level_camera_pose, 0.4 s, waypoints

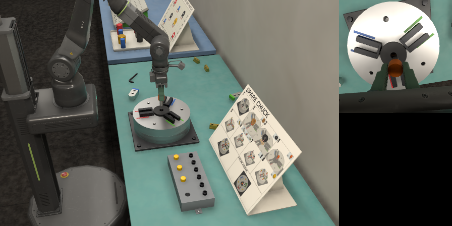R -39 873 1335, 1 100 0, 9 0 -100, 27. Base. Camera 1051, 0 59 81, 100 0 0
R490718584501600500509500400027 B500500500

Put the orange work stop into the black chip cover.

R490722585500600500509500400015
